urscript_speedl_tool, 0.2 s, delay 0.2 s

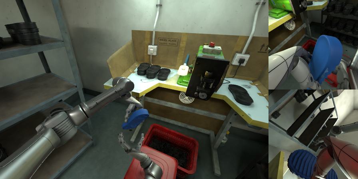R -17 617 470, -10 -41 91, -88 -39 -27, 104, tips 8 -21 127, 25 124 128, 7 123 129, -11 124 125. L -1 539 512, -13 87 -47, -83 -35 -43, 87, tips 10 0 134, 25 -105 137, 7 -102 135, -11 -47 60. Base. Head 0 32. Camera 1279, 0 54 84, 100 0 0

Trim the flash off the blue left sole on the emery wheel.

speedl(in_tool([-0.002, -0.001, 0.003, 0.00, 0.00, 0.00]), a=5) # right
rq_move(0) # right
set_thumb([0.000, 0.000, 0.000]) # right
set_index([0.000, 0.000, 0.000]) # right
set_middle([0.000, 0.000, 0.000]) # right
set_ring([0.000, 0.000, 0.000]) # right
speedl(in_tool([0.002, -0.001, 0.005, 0.00, 0.00, 0.00]), a=5) # left
rq_move(78) # left
set_thumb([0.000, 0.000, 0.000]) # left
set_index([0.000, 0.000, 0.000]) # left
set_middle([0.000, 0.000, 0.000]) # left
set_ring([0.000, 0.000, 0.000]) # left
set_base([0.000, 0.000, 0.00])
set_head([0.00, 0.00])
